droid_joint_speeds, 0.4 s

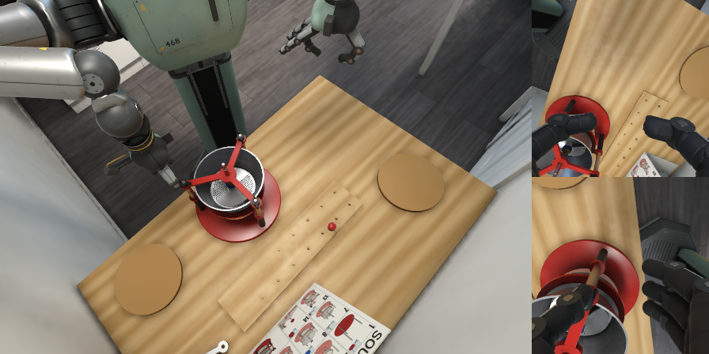R joints 129 42 -117 135 -71 21 -18, 389 -185 213, 0 0 -100, -95 -30 0, 47, tips 0 -36 146, 23 29 147, 0 29 147, -23 29 147. L joints 159 54 -121 136 -84 46 29, 344 259 353, 0 0 -100, 71 70 0, 40, tips 0 29 129, 23 -102 129, 0 -28 130, -23 -102 129. Torso joints 778. Base. Camera 806 -39 873, -42 10 -90, 37 93 -7

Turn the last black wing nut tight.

[-0.03, -0.21, 0.09, 0.05, 0.10, 0.00, 0.41, 0.68, 0.000, 0.009, -0.002, 0.000, 0.000, 0.000, 0.000, 0.000, 0.000, 0.000, 0.000, 0.000, 0.00, 0.00, 0.00, 0.00, 0.00, -0.01, 0.00, 0.68, 0.000, 0.000, 0.000, 0.000, 0.000, 0.000, 0.000, 0.000, 0.000, 0.000, 0.000, 0.000, 0.001, 0.000, 0.000, 0.000]
